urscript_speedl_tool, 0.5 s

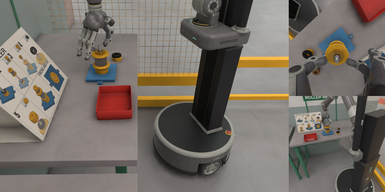R -209 484 1055, 0 100 0, -62 0 -79, 53, tips 0 -39 160, 30 102 174, 0 37 162, -30 96 175. Camera 1490, 1 59 81, 100 -1 0

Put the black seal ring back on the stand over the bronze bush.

speedl(in_tool([0.001, 0.000, -0.062, 0.00, 0.00, 0.00]), a=5)
rq_move(172)
set_thumb([0.000, 0.005, -0.002])
set_index([0.000, 0.035, -0.027])
set_middle([0.000, -0.001, -0.002])
set_ring([0.000, 0.045, -0.029])
